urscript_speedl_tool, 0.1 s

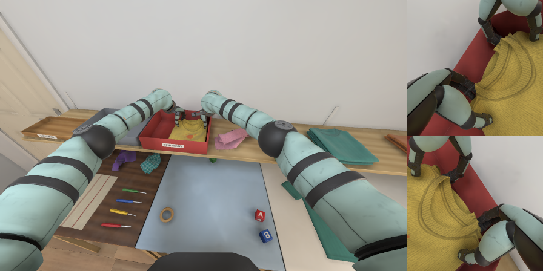R 2 424 586, 0 100 0, -20 0 98, 36, tips 13 15 104, 17 64 105, 4 64 105. L -124 424 600, -1 100 0, -41 0 -91, 36, tips 13 -15 105, 18 -63 105, 4 -64 105. Base. Head 0 40. Camera 793, 0 65 76, 100 0 0

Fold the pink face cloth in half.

speedl(in_tool([-0.010, 0.008, -0.032, -0.14, -0.13, 0.00]), a=5) # right
rq_move(130) # right
set_thumb([0.001, -0.027, 0.002]) # right
set_index([0.000, 0.031, 0.000]) # right
set_middle([0.002, 0.025, 0.001]) # right
speedl(in_tool([0.002, -0.009, -0.041, 0.19, 0.02, 0.00]), a=5) # left
rq_move(133) # left
set_thumb([-0.001, 0.021, 0.000]) # left
set_index([0.002, -0.027, -0.003]) # left
set_middle([-0.010, -0.021, 0.000]) # left
set_base([0.000, 0.000, 0.00])
set_head([0.00, 0.00])
